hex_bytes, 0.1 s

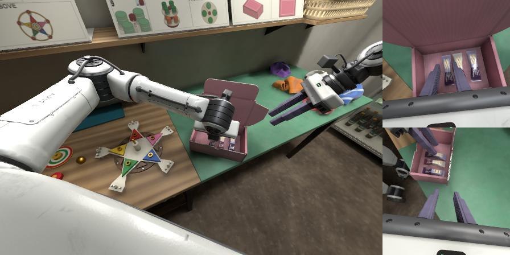R 313 338 349, -50 86 12, 28 3 96, 40. L 96 417 336, 14 86 50, 96 0 -27, 32. Base. Head 18 49. Camera 1280, 0 75 66, 100 0 0

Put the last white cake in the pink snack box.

800800800800800800AFF83173A74F800800800A3C800800800800800
